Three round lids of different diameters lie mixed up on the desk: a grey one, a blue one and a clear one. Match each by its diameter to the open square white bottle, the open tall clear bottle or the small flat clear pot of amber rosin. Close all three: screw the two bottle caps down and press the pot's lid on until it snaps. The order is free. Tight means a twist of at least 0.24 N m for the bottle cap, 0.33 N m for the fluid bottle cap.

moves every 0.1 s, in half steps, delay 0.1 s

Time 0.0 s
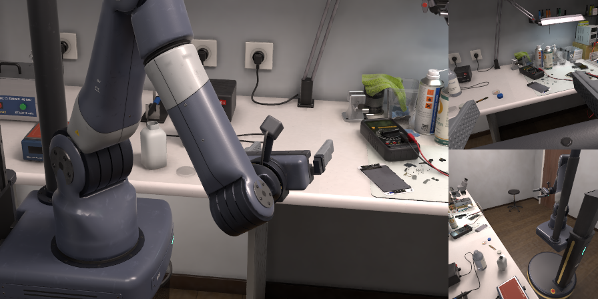C526 R530632520536506593592480466110e475559500

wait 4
R500508518496494495460
R500518538489486492460
R503528558482478486460
R501534571479472480468
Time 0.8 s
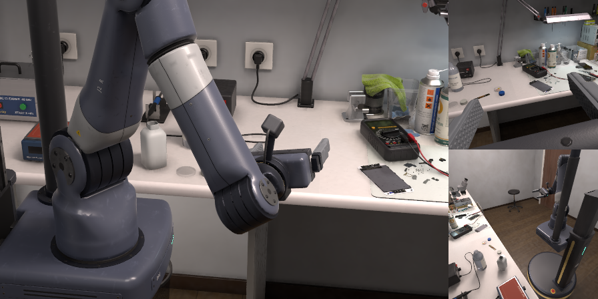C526 R530634524532509594593476471096e476559501

R501540580475468474500
R501542584473464470500
R501542584470462466500
R502540582472462463500
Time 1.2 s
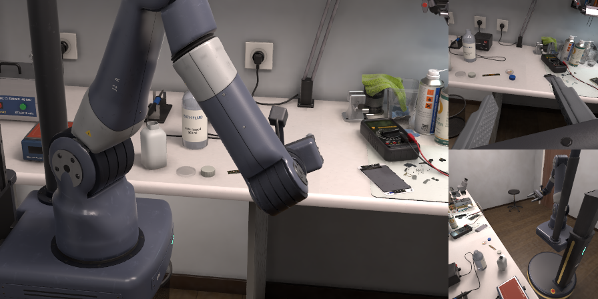C526 R530642542511522597589455500064e482559508

R502542582474458459500
R503542581474458459500
R503542581476456456500
R503542581477452454500
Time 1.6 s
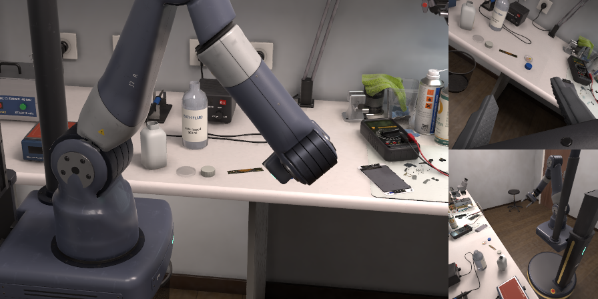C526 R531652560491541591567435536064e487560518

R506542580479452453500
R507542582480450451500
R506544584480446451500
R507544585480444451500
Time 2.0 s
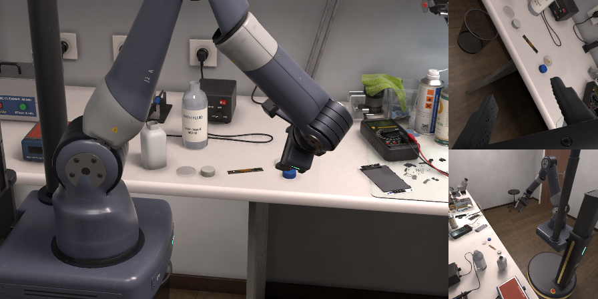C526 R531662578477560577521426564064e491561530

R508544583483442450500
R509544586485438451500
R510544589484436453500
R512544590483436455500
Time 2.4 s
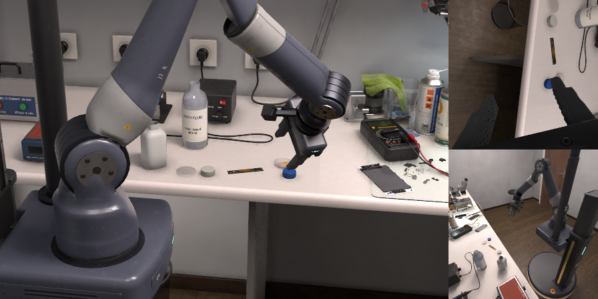C526 R533672597473578556462438569064e494564545

R513546592486434454500
R513546595488434453500
R516546599492436451500
R518546600492438451500
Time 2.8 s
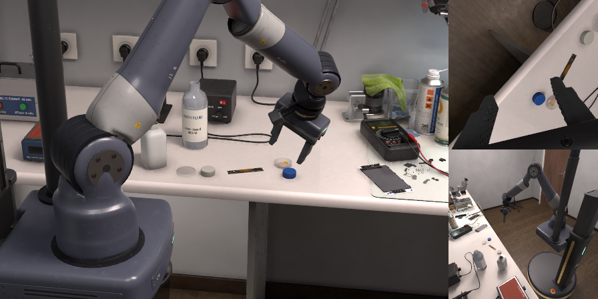C526 R536683618480592534416466542064e496571562

R516546599488440458500
R514546598485444465500
R514548598480446474500
R513548592474450484500
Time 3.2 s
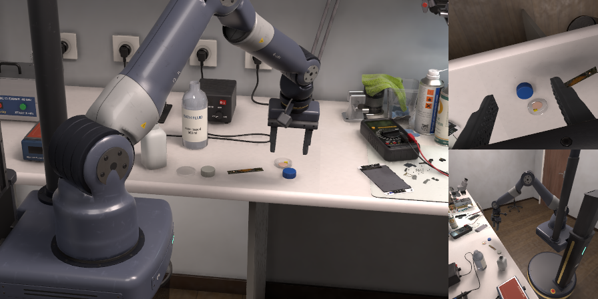C526 R539694641497598521400498498064e496583580

R508544579474460493500
R506536562478472500500
R505526543486484502500
R503518529496494500500
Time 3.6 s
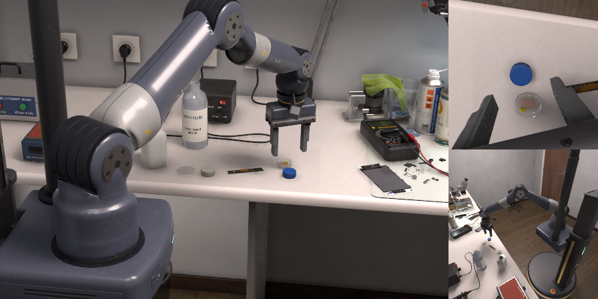C526 R541703659500600502406501467064e497605596

R502508514
hold
hold
hold
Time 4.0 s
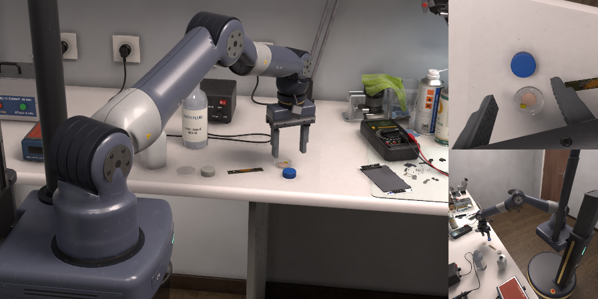C526 R542706663500600499407500464064e497612599

hold
hold
R499496497
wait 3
R498512486500502500491
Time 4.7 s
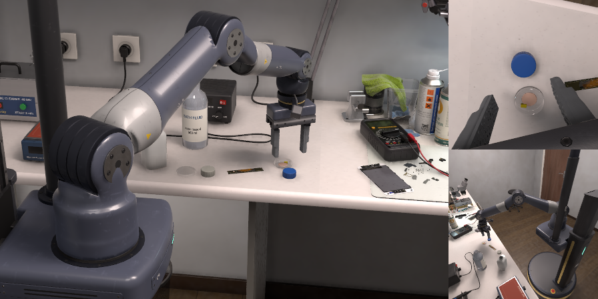C526 R542706662500600500407500465064e497612599

R499524472500504500483
R500532473
R499534479502500501490
R499534488500500500500
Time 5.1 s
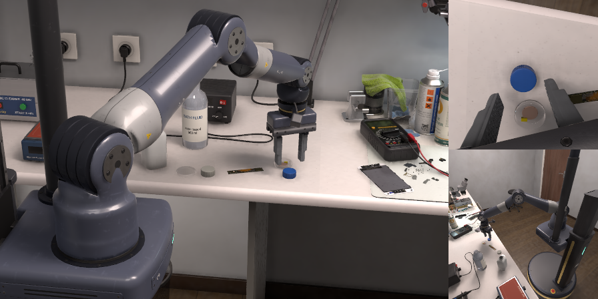C526 R542711658500600500406500466047e498611598

R499526493
R497518496
R499510497
R500504500
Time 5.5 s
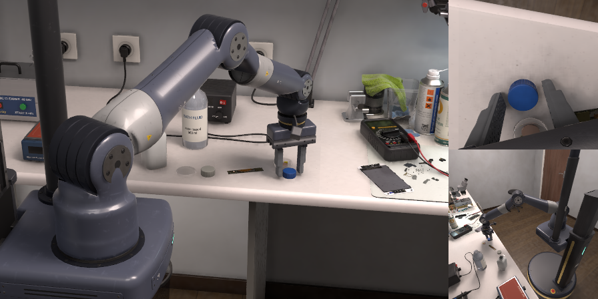C526 R542717657500600499406500466045e499614599

hold
hold
R498498499500500500460
R498498499500500500460
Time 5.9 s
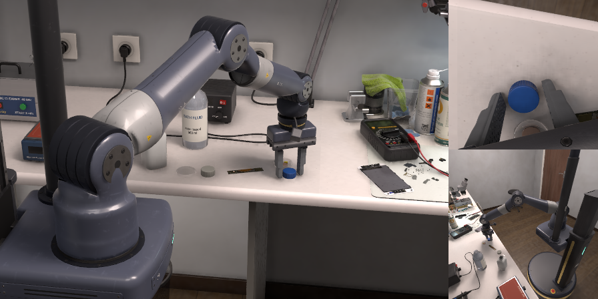C526 R542718657500600500406500466045e499614599

R499498497500500500460
R499498497502500501465
hold
hold
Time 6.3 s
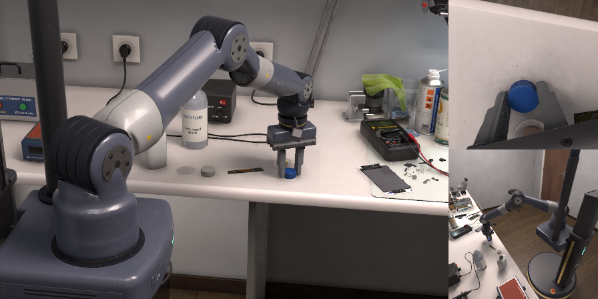C526 R542718657499600500406500466032e499614598

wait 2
R492476498
R485452499501494498500
R466430500501476498500
R445420501498454499500
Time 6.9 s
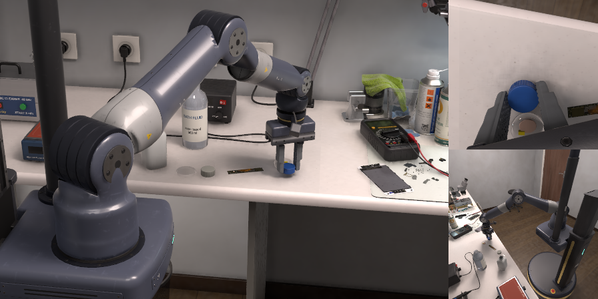C526 R541713657500600501406500465032e498610598

R427412509498434499500
R417416516498422499500
R410418521500412500500
R409424527499406502500
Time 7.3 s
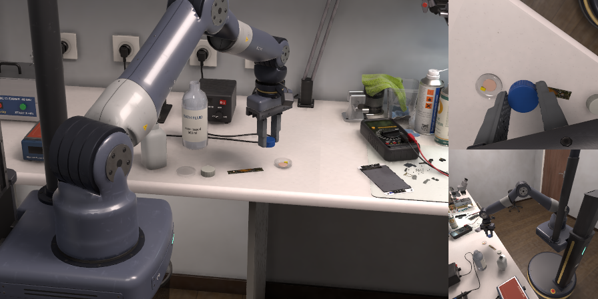C526 R526695659501600500433501426032e488594595

R408426538500400500500
R409432545498398499500
R411436553498398499500
R413440563500400500500
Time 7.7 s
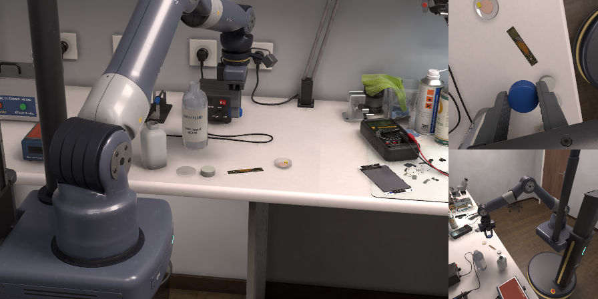C526 R506679666500600500500500400032e476585595

R418446570502406501500
R422452576500412500500
R435466577500428500500
R450482571500446500500
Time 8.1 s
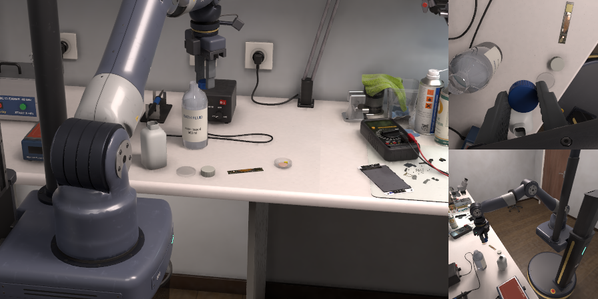C526 R488667682500600500566499425032e467589601

R469498551502468501500
R482510529502486501500
R494510511
R499504502
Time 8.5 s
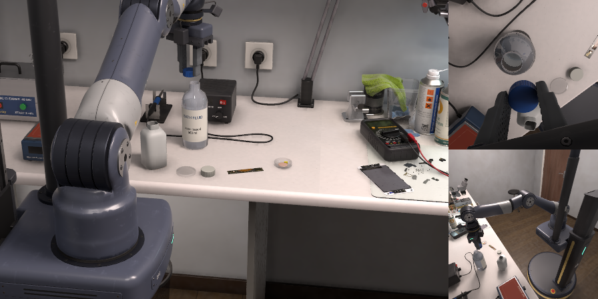C526 R479666693500600500584500446032e463603610

hold
hold
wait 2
R506506510
R511512522
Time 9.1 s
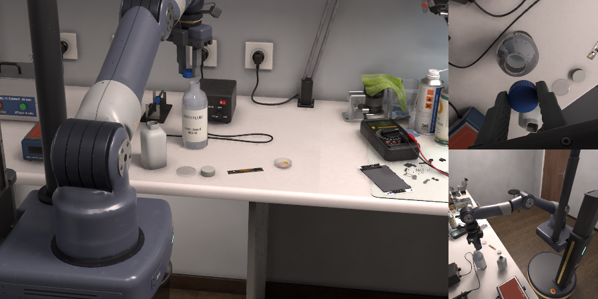C526 R479666694500600500584500446032e463604611

R511514517
R504506505
hold
R500498496
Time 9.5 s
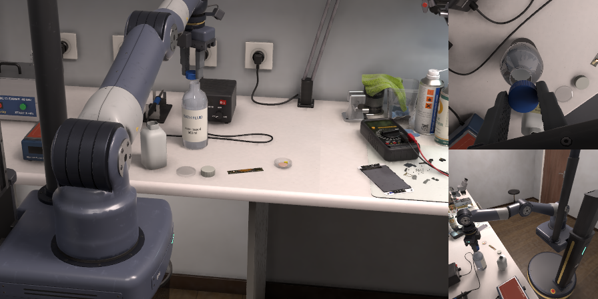C526 R481669698500600500584500446032e465616615

hold
hold
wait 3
R498500495
hold
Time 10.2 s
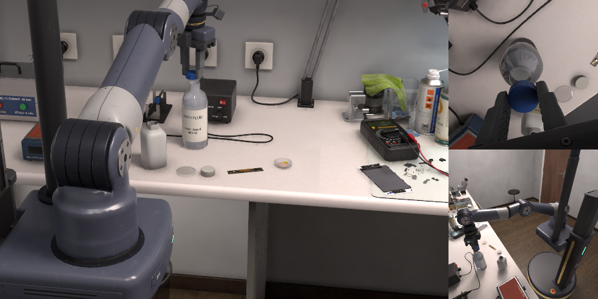C526 R481669698500600500584500446032e465616614

hold
hold
hold
Re500490500
R501500498
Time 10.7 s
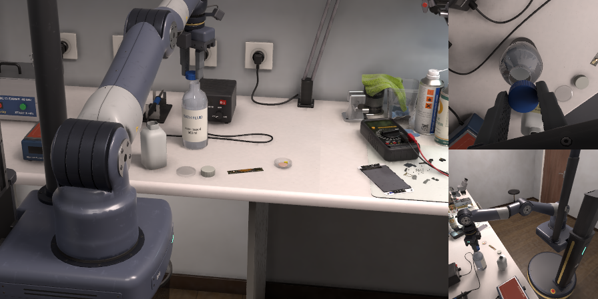C526 R481669697500600500584500446032e465614614

Re500476500
R500502496e498478499
Re499454497
Re500456500
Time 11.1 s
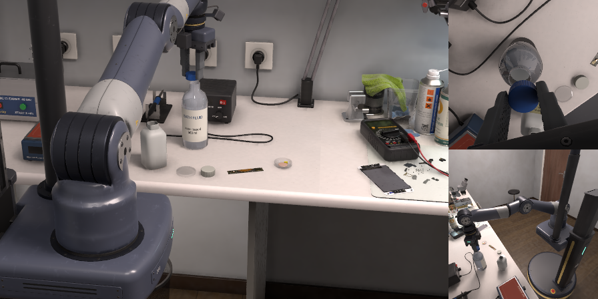C526 R481669697500600500584500446032e465611614

Re501466503
Re501468503
Re501474503
Re501482503
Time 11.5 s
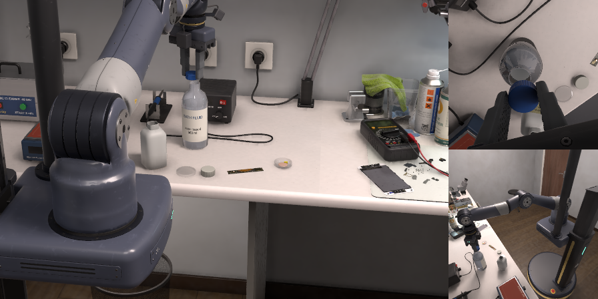C526 R481669697500600500584500446032e465602614

R501498498e501488503
Re499494502
R499496497
hold
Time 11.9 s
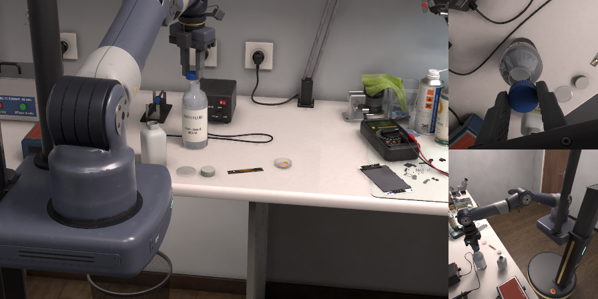C526 R481669697500600500584500446032e465598615

hold
hold
R503500504503498499500
R506504510
R508508511503500499500
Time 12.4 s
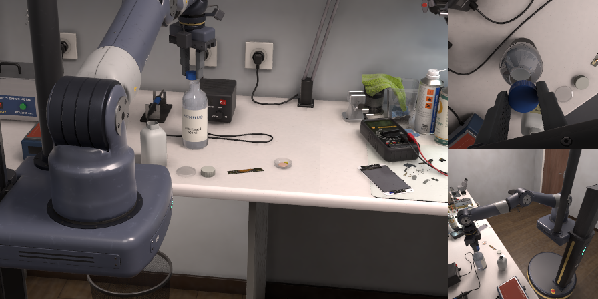C526 R481669698500600501585500447032e465598615

R507510508
R504508502
R501506498
hold
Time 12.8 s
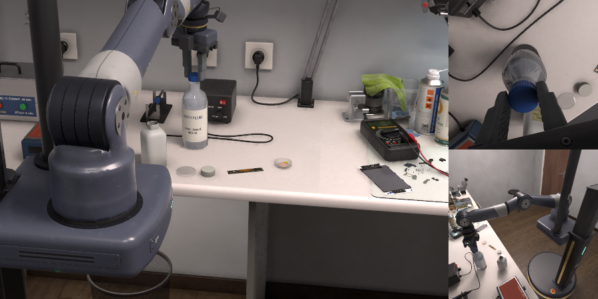C526 R483671700500600502585501447032e466604616

hold
hold
R498502495
R498506495
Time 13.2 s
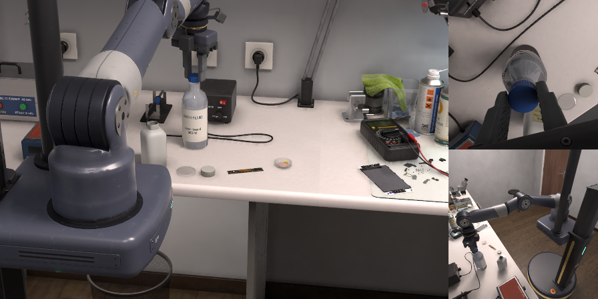C526 R483672700500600502585501447032e466605616

R499508497
R499510497
R499510497
R499508497
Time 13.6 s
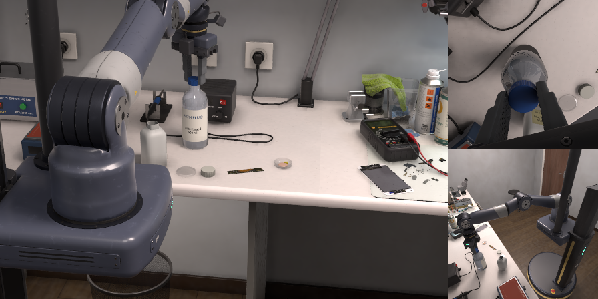C526 R482674700500600502585501447032e466605616

R500508496
R500508496
hold
hold
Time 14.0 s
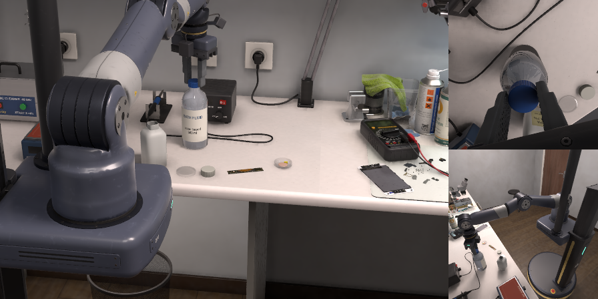C526 R482675700501600501585500447032e465605616

R501510498502528501500
R501514498501558503500
R499518497503582504500
R499520497503600504500
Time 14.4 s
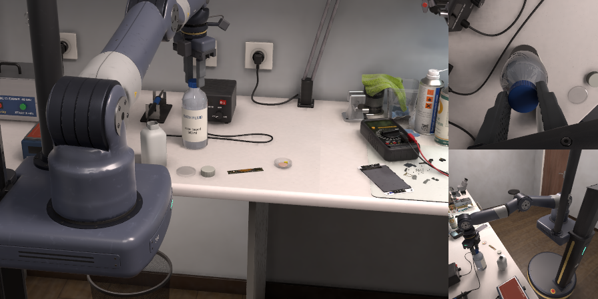C526 R483675700501600501566501425032e466606617

R499524497503608504500
R499526497502608505500
R499528497502606505500
R499528497502610505500
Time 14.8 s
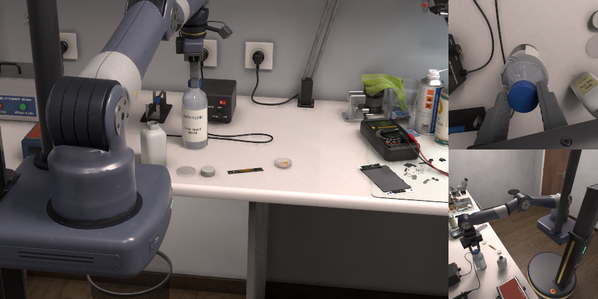C526 R482676700501600501492501400032e465606617

R500528496502610505500
R500528496503608504500
R500528496503608504500
R498528495500608504500
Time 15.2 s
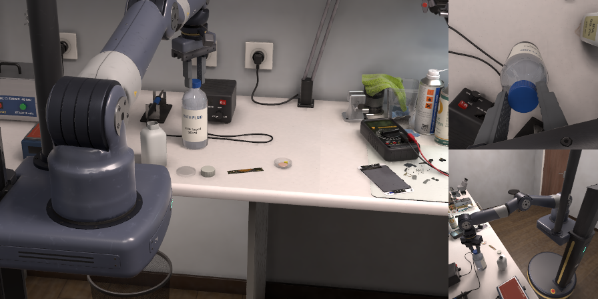C526 R482676700501600502422502437032e466605616

R498528495500610504500
R498528495500608504500
R498530495499608506500
R498532495501610507500
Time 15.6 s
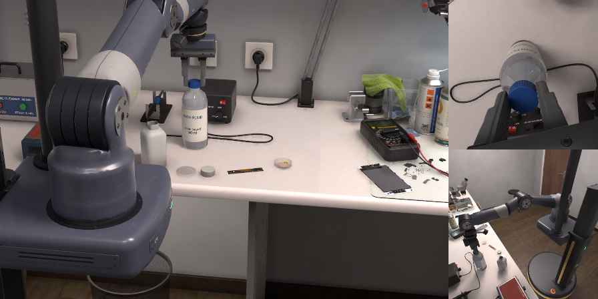C526 R482676700502600502401501513032e465604616

R498532495501610507500
R497534496501608507500
R497536496501610507500
R499536497501608507500
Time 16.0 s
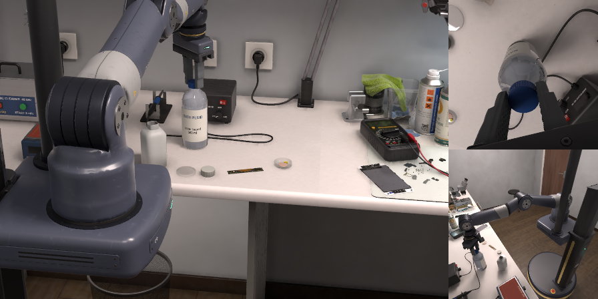C526 R482676700502600502442499582032e465605616

R499536497501608507500
R499536497503606508500
R499536497503598508500
R499536497502588505500
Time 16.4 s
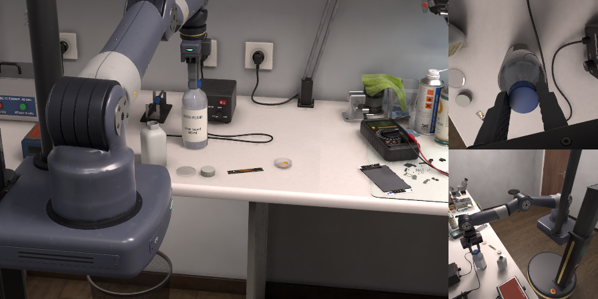C526 R482676700501600502518498598032e465606617

R500536496500574504500
R500536496500562504500
R498536495500548504500
R498536495498536504500
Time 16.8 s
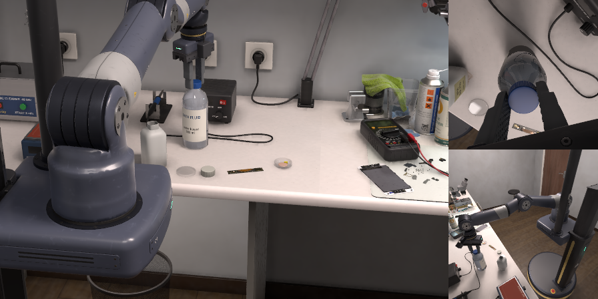C526 R482676700501600503563497578032e465606617

R498536495499520502500
R498536495499508502500
hold
hold
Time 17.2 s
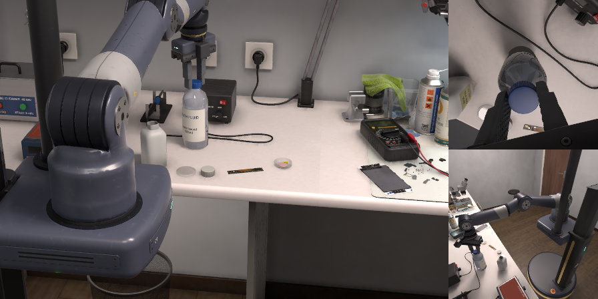C526 R482677700501600503571497570032e465606617

R498536495499516502500
R498536495498528504500
R498536495498522504500
hold
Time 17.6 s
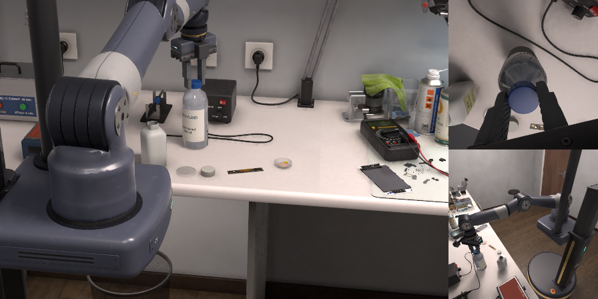C526 R482677700501600503579497562032e465606617

R498536495
hold
R498536495499506502500
R498536495499518502500
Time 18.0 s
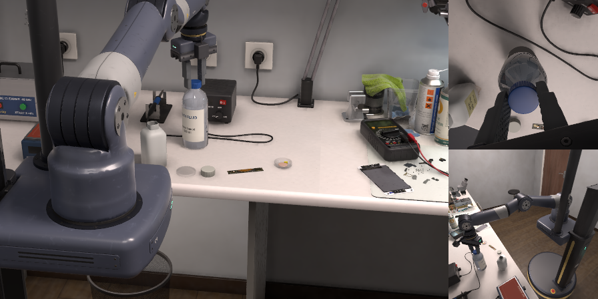C526 R482677700501600503580497560032e465606617

R498536495498528504500
R498536495498520504500
R498536495
hold
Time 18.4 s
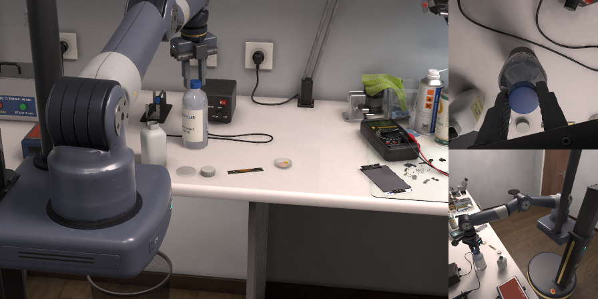C526 R482677700501600503587498550032e465606617

R498536495
R498534495
R498522495
R498508495
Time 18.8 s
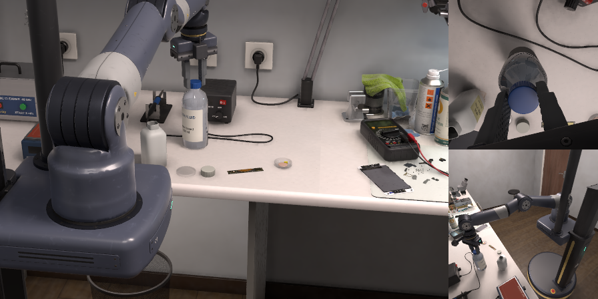C526 R482677700501600503587498550032e465606617

R498504495
R498500495499502502513
hold
hold
